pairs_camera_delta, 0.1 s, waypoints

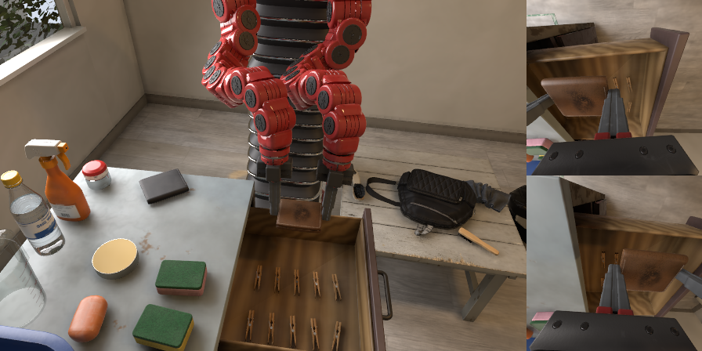R 29 85 922, 1 90 44, 99 5 -13, 0. L 155 97 911, -9 89 45, 99 14 -8, 0. Camera 1524, 0 -75 -66

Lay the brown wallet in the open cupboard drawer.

R: position x=+8 y=+9 z=+11 rotation rx=-0.2 ry=+0.2 rz=-1.0 | L: position x=-2 y=+10 z=+10 rotation rx=+0.4 ry=-0.1 rz=+0.6
